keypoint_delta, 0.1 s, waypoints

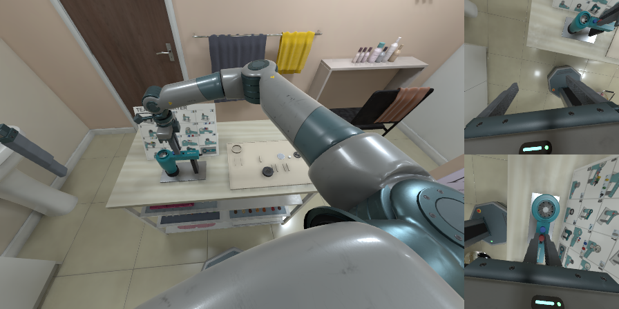R -251 552 455, 0 100 0, -8 0 100, 15. L -464 309 165, 0 100 0, 91 0 41, 128. Base. Head -24 52. Camera 1583, 0 79 62, 100 0 0

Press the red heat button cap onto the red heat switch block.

R499510499498500516501500486 L501500500499500501499499501 B500500500 E503500
